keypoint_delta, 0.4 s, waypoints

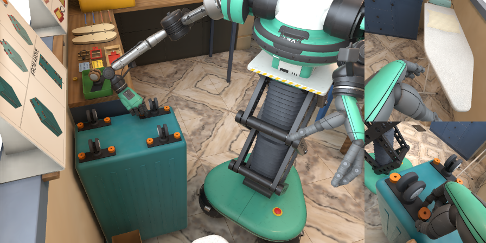R -191 838 967, 18 97 18, 69 0 -72, 17, tips 15 25 124, 16 69 126, 7 44 70, -10 41 62, -21 39 56. L 260 458 381, -67 70 -23, -51 -21 84, 96, tips 15 12 123, 21 -106 124, 4 -106 125, -13 -107 122, -28 -104 102. Base. Camera 1568, -1 68 73, 100 2 0

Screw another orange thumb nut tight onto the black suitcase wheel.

R512499491474500500479500533t500505500i499494499m499500504r500500504l500500503 L500500500499500500499500500 B500500500
